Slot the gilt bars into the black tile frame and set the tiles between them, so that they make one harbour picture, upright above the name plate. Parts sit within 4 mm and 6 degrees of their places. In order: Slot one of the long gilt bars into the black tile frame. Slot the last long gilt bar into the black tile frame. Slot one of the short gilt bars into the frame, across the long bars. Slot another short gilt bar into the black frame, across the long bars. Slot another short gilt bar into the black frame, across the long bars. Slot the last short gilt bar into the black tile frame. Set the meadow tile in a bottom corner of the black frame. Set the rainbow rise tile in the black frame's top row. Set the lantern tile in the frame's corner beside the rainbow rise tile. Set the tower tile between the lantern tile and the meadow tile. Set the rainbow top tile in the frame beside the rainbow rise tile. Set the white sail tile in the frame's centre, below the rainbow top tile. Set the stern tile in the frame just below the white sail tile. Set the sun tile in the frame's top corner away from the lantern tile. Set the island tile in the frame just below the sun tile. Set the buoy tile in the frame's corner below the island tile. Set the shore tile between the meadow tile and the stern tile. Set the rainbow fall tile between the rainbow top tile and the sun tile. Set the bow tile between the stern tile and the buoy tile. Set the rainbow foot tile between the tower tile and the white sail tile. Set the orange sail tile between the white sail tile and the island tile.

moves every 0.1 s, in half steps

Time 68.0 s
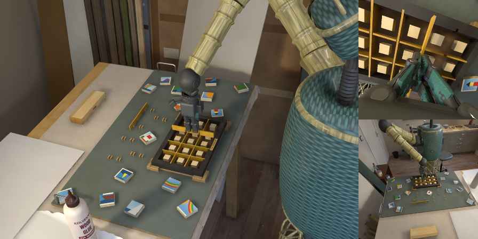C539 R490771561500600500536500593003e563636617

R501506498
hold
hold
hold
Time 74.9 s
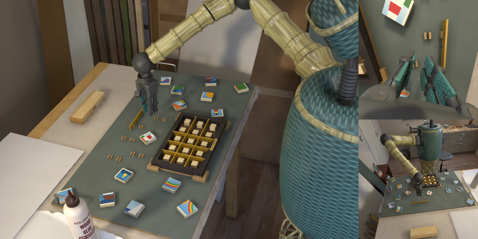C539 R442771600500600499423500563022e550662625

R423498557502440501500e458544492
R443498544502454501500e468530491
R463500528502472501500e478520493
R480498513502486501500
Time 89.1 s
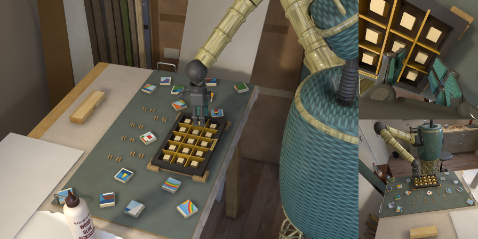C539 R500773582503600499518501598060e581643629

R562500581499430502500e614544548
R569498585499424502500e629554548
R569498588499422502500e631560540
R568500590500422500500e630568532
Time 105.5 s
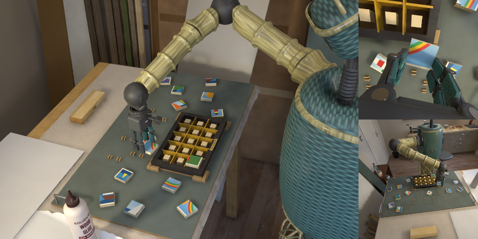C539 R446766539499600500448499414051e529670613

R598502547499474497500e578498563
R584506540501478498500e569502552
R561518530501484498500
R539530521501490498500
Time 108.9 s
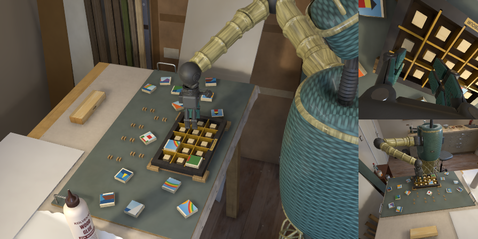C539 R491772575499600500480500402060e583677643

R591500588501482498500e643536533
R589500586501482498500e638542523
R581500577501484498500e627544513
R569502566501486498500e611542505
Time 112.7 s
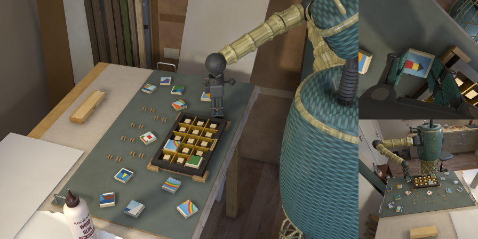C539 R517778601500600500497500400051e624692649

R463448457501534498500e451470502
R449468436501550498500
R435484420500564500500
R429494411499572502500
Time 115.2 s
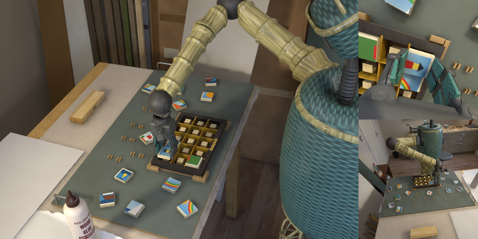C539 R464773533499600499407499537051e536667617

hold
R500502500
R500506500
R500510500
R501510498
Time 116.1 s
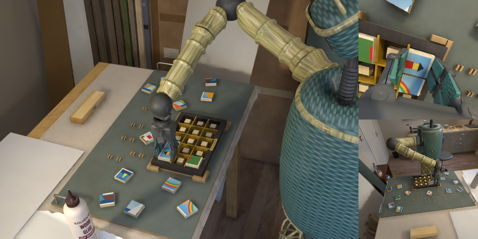C539 R464776534499600499407499537051e535669617

R501502498500500500510
R501500498500500500504
hold
hold
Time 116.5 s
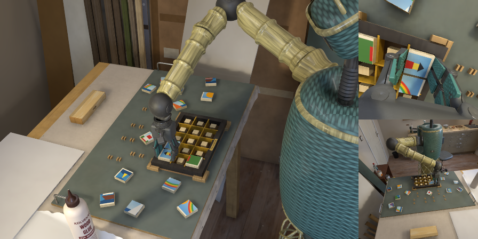C539 R464776533499600499407499537055e535669617

hold
hold
R497490501
R495482504500502500500
R489478517500508500500e513494509
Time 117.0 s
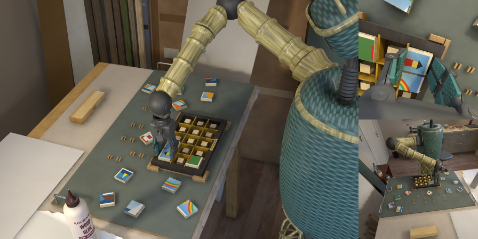C539 R463774534499600499407499538055e535668617

R480478535500516500504e517498511
R466488556500526500500e517502514
R455496573500536500500e516508515
R446500587500542500500e515508514
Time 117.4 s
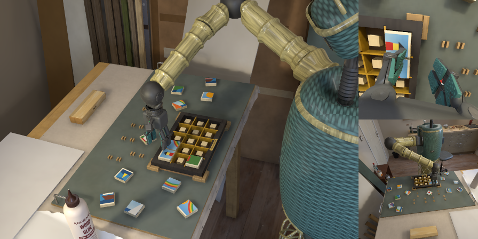C539 R455771548499600499419500558059e539668620

R443500592500544500500e513510513
R450500584503540499500e508512510
R457504570503534499500e502508504
R470516547502524501500
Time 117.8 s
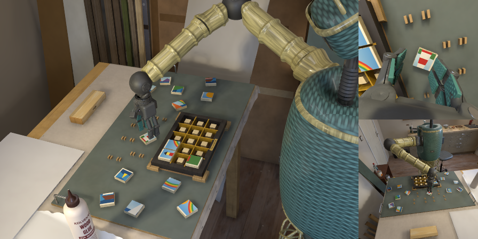C539 R444772565500600499439500579059e541671622

R480526530502514501500
R490524515502508501500
R498518503
R501510498
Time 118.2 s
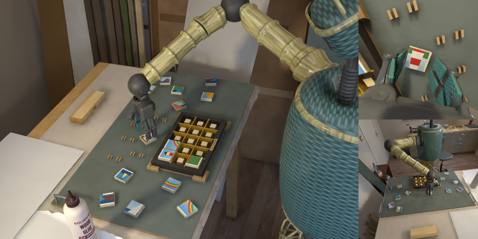C539 R442777568500600500443500582059e539673622

hold
hold
hold
hold
R499510497
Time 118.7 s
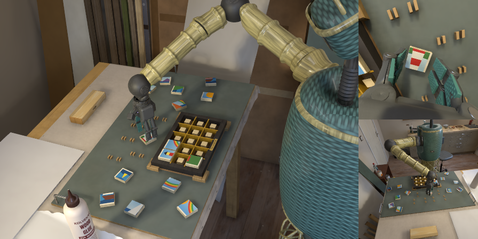C539 R442777568499600500443500582059e539673622

R499520497
R498524499
R500520500e496516502
R501514498
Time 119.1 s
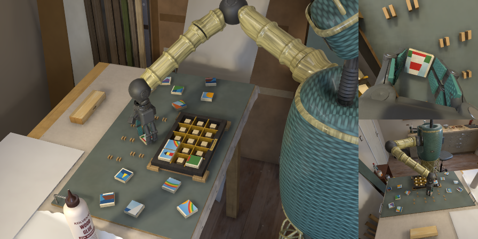C539 R442783568500600500443500582059e538675622

R500506500
hold
R501500498500500500486
R501500498
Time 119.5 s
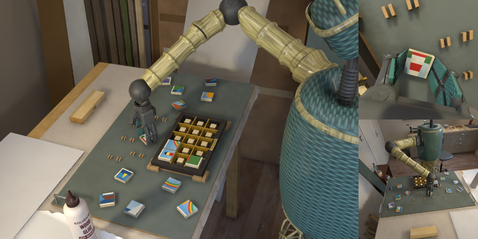C539 R442783568500600500443500582056e538676622

hold
hold
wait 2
R504488493500490500500
R511474486500480500500
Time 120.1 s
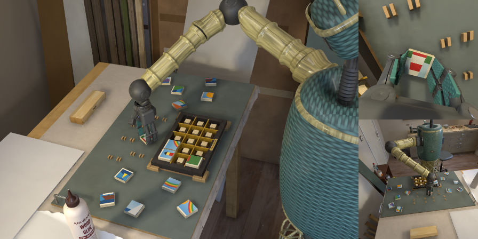C539 R442783568500600500442500581051e538675622

R522456474500462500500e517480506
R532444461500444500500e521480509
R542450451500428500500e519482508
R547464442498414499500e514486504
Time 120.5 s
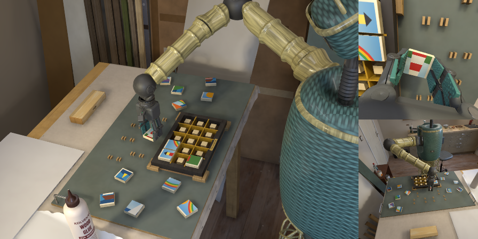C539 R449772560499600500413499550051e542671624

R552482438499406497500e508500505
R553494437501406498500e502506504
R553502437500406500500e501506503
R553500437498406499500e497502498
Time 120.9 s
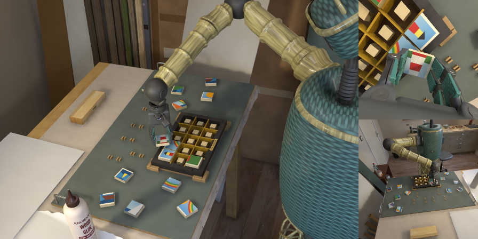C539 R461769546499600500402499480051e543671624

R552500438498404499500e493502496
R549500439500406500500e491504496
R546500444500416500500e489506495
R539500454499430497500e488502492
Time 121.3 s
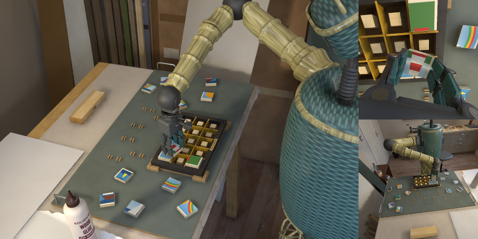C539 R472770533499600500438499421051e541671623

R529504466499448497500e490504493
R520510477500466500500e492508497
R510516488500482500500
R503516495
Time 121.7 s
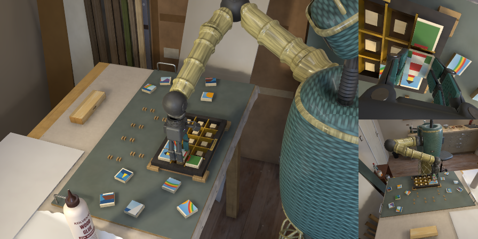C539 R477772528499600500463500407051e539673622

R500510500
R500504500
hold
hold
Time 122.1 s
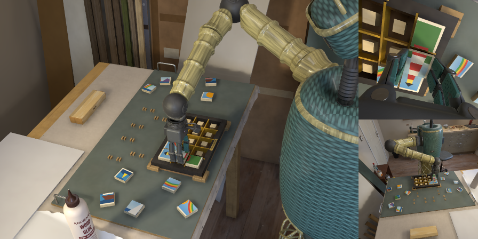C539 R477773528500600500463500407051e539673622

hold
R498504499
R498508499
R501510498
R501510498
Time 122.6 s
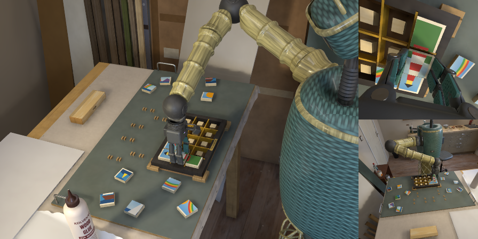C539 R477775528500600500463500407051e538674622

R500508500
R500506500
R500504500
R500502500499500502510
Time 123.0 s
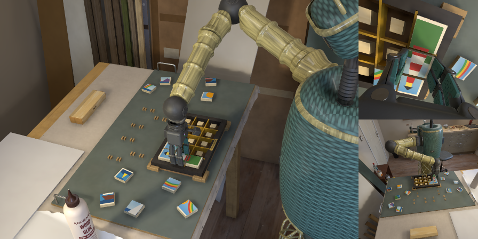C539 R477776528500600500463500407051e538674621

R500500500499500502504
hold
R501500498
hold
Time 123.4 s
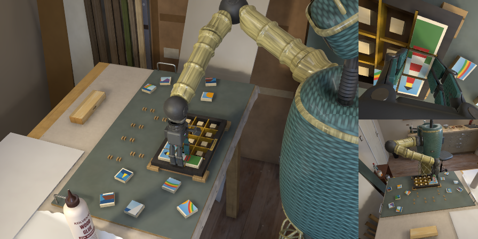C539 R477777528499600499463499407055e538675622

hold
hold
R499490497
R497480493500502500504
R493472478501504498500e487490487
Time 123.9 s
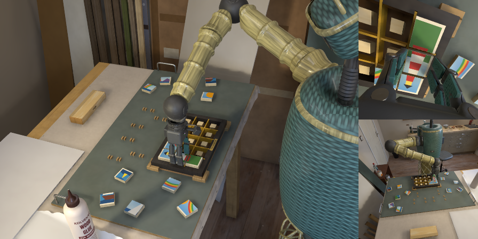C539 R477774527499600499463499407059e538673621

R486470460501508498500e471488474
R478480435500512500500e452486457
R472492418500514500500e435490441
R472502415500514500500e431498437
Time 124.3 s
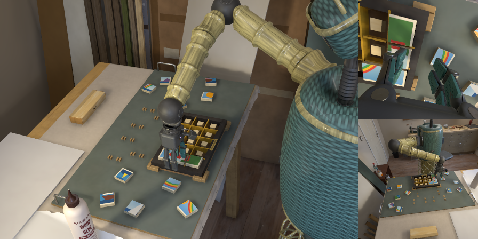C539 R472770514500600500455499411059e528671612

R475508422500512500500e440500442
R480522442500510500500e451510451
R488532464500506500500
R495530482
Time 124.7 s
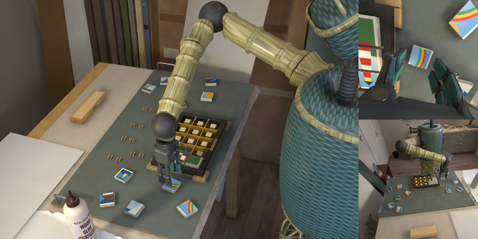C539 R468774501500600500448500414059e517672601

R499522494
hold
hold
hold
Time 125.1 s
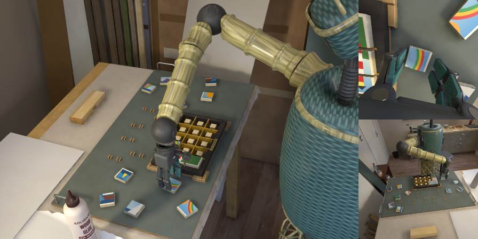C539 R468777500500600500448500414059e516674600

R501512498
R503522499
R502524501e497520505
R502522501e497520505
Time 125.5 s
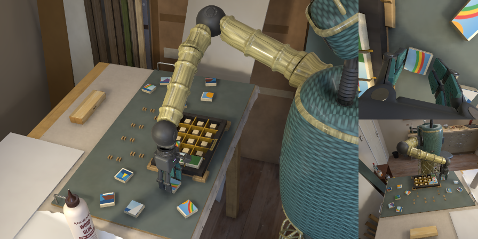C539 R468781500500600500448500414059e515676600

R502516501e497508501
R500506500
hold
R501500498500500500486
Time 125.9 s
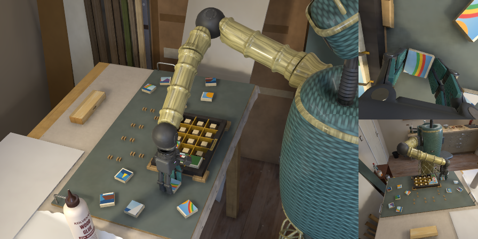C539 R468783500500600500448500414059e514677600

hold
hold
hold
hold
hold
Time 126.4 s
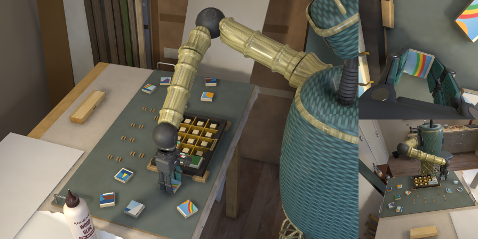C539 R468783500500600500448500414051e514677600

R500488500
R499472502
R501450513500508500500e522476517
R505438529500520500500e535472527
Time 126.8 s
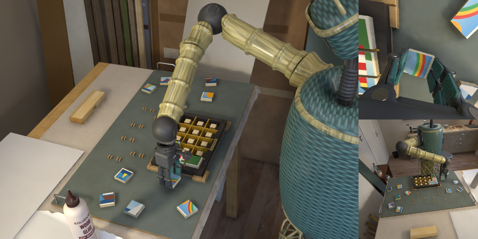C539 R468775502500600500445500417051e517674602

R506442557498538499500
R509460582498556499500
R511480607500574500500e581482569
R512494625501584498500e586494570
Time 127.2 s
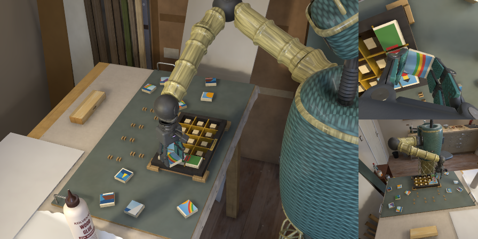C539 R470768522499600499413499452051e531668614

R514500633501588498500e591498569
R513500630501588498500e591498562
R514498619503582499500e585500553
R511500605503572499500e573504542
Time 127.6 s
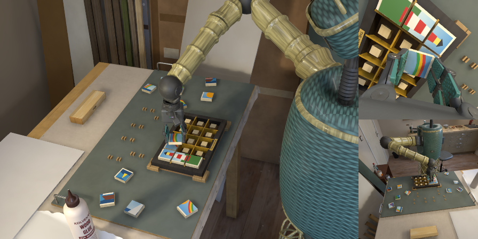C539 R473768547500600499400500507051e551668628

R508510579503554499500e551506528
R504518553501536498500
R501522527501518498500
R498520506502506501500
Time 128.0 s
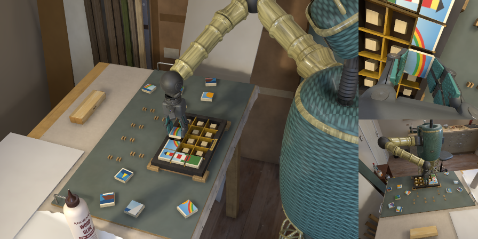C539 R474772560500600499407500537051e559670633

R498512499
hold
R501500498
hold
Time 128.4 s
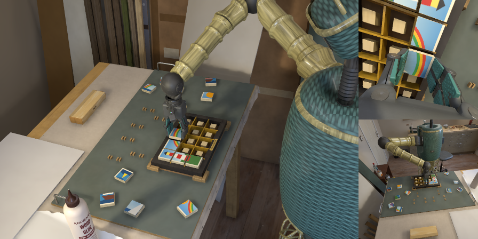C539 R474773560499600500407500537051e559670633

hold
hold
hold
R499498497
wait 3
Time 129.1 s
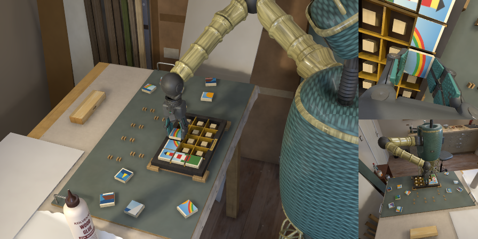C539 R474773560499600500407500537051e559670633

R498502499
R498506499
R499508497
R501508498
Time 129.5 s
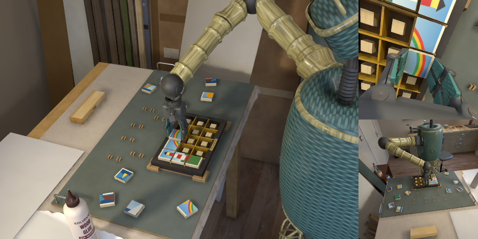C539 R474774560500600499407500537051e558670633

R500508500
R500508500
R501506498
R501504498
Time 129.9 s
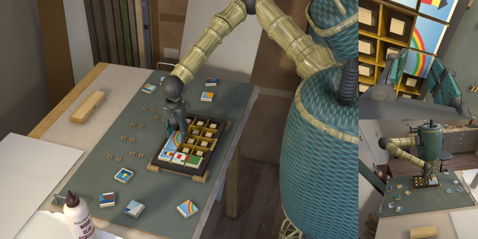C539 R474776560499600500407500537051e558671633

R500502500500500500510
R498500499500500500504
hold
hold
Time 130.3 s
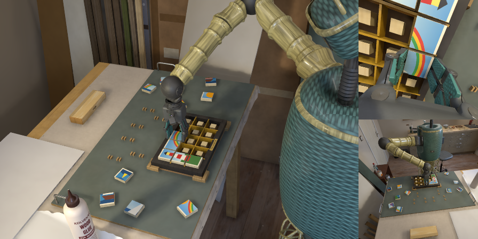C539 R474776560499600500407500537055e557671632

hold
hold
R499488497e502500501
R497478491e499494497
R489478474500502500500e483492489
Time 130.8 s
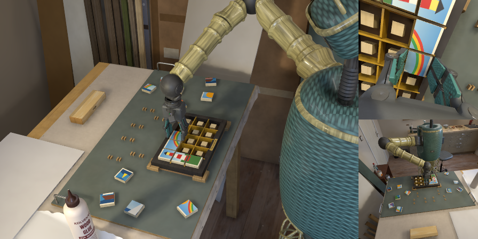C539 R473773558499600499407500537055e557670632

R479484451500502500504
R465490425500504500500
R455496404500504500500e414490445
R449500388500504500500e401496431
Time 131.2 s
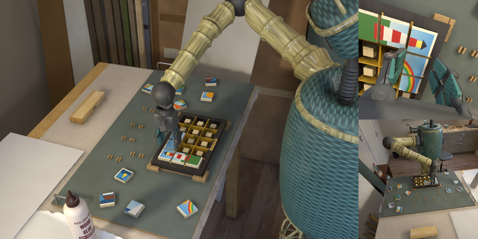C539 R466771544499600499408500539059e544668624

R446500384500506500500e400496423
R447498383500506500500e406496420
R446500381500506500500e410502415
R446502381499506502500e416502412
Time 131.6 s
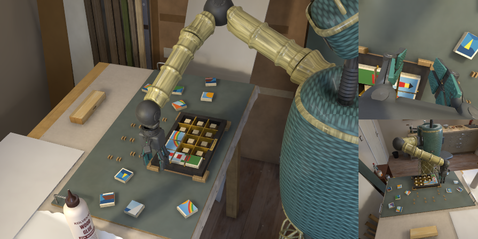C539 R453772514500600500410500544059e522667605

R445500383499506502500e421502408
R445498383499506502500e426506404
R447500383499506502500e432512403
R451500392499504502500e442512410
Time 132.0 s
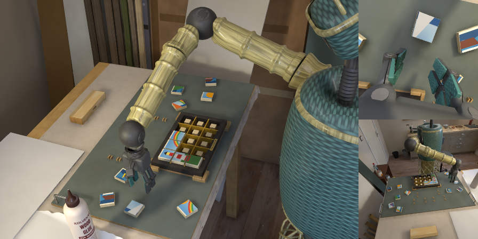C539 R443772491500600500412500548059e506669584

R457502408499504502500e452512419
R468512432e465516439
R478522457499502502500e476520460
R487524480e485516479
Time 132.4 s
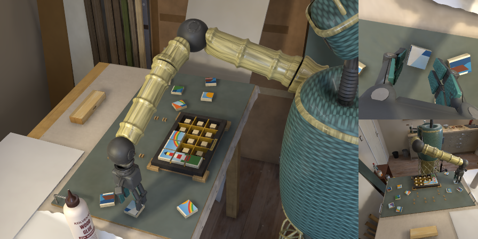C539 R435775475500600499413501550059e497672569

R496522495e493512493
R500512500e497508501
hold
hold
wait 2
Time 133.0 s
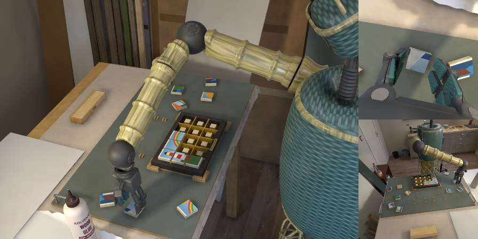C539 R435777475500600499413500550059e496674568

hold
R502500501
hold
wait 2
R502510501
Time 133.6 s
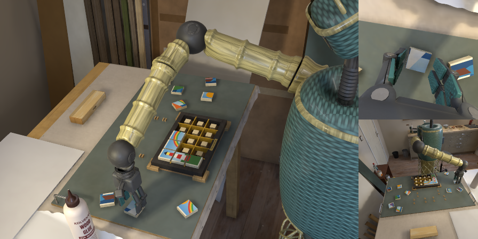C539 R435777475500600499413500550059e496674568

R502522501
R502526501
R500520500
R501512498
